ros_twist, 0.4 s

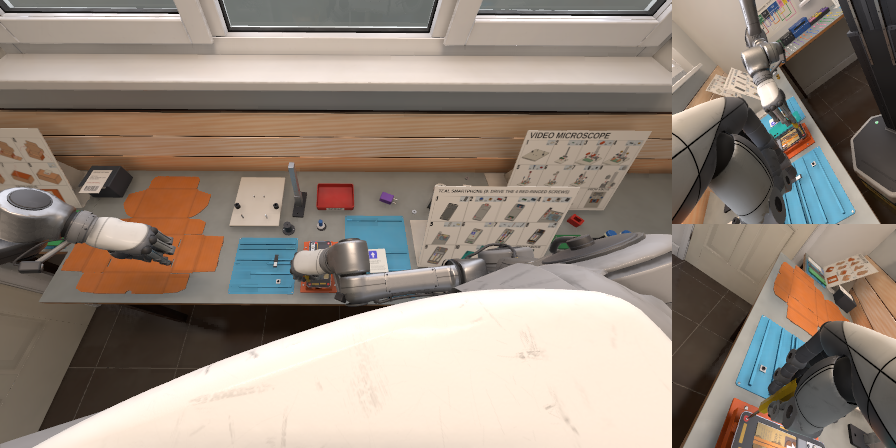R 364 -10 114, 9 3 -100, 47 88 7, 4, tips 17 38 134, 26 59 135, 8 58 135, -11 38 70. L 451 300 273, -6 -16 -98, 31 94 -17, 0, tips 23 -48 87, 19 -52 135, 6 -47 80, -11 -44 71. Base. Head -18 60. Camera 118 -19 828, 47 -16 -87, -31 -95 0

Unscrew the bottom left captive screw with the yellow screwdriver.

right_twist: {linear: {x: 0.000, y: 0.001, z: -0.013}, angular: {x: 0.00, y: 0.00, z: 0.00}}
right_gripper: {position: 0.000}
right_thumb: {thumb_x: 0.000, thumb_y: 0.000, thumb_z: 0.000}
right_index: {index_x: 0.000, index_y: 0.000, index_z: 0.000}
right_middle: {middle_x: 0.000, middle_y: 0.000, middle_z: 0.000}
right_ring: {ring_x: 0.000, ring_y: 0.000, ring_z: 0.000}
left_twist: {linear: {x: 0.000, y: 0.000, z: 0.000}, angular: {x: 0.00, y: 0.00, z: 0.00}}
left_gripper: {position: 0.000}
left_thumb: {thumb_x: 0.000, thumb_y: 0.000, thumb_z: 0.000}
left_index: {index_x: 0.000, index_y: 0.000, index_z: 0.000}
left_middle: {middle_x: 0.000, middle_y: 0.000, middle_z: 0.000}
left_ring: {ring_x: 0.000, ring_y: 0.000, ring_z: 0.000}
cmd_vel: {linear: {x: 0.000, y: 0.000}, angular: {z: 0.000}}
head: {pan: 0.00, tilt: 0.00}
